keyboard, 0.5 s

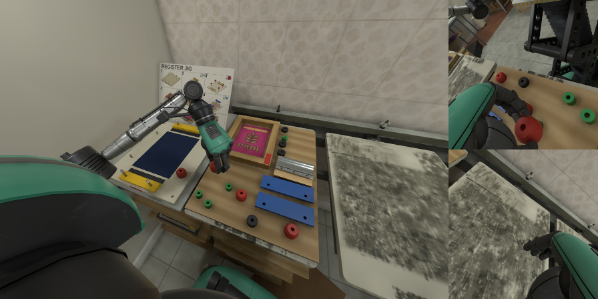R 509 329 87, 2 100 0, 50 -1 87, 96, tips 15 -12 123, 21 106 124, 4 106 125, -13 107 122, -28 104 102. L -44 371 304, 0 100 -1, -58 1 82, 30, tips 15 -24 124, 23 -70 126, 7 -69 125, -10 -41 57, -21 -41 52. Base. Head 30 38. Camera 1286, -3 71 71, 100 5 0

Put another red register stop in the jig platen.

L> a50 w126 q8 x15 ring 0 -1 -1
